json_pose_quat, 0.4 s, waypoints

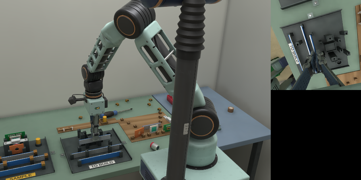R 381 240 73, -1 0 -100, 100 0 -1, 3. Base. Camera -694 529 803, 83 -36 -43, -38 -92 3
{"arm": {"position": [0.381, 0.240, 0.073], "rotation": [0.001, -0.708, -0.706, 0.003], "gripper": 0.003}, "base": [0.000, 0.000, 0.000]}

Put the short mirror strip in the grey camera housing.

{"arm": {"position": [0.381, 0.241, 0.071], "rotation": [0.003, -0.709, -0.706, 0.002], "gripper": 0.000}}
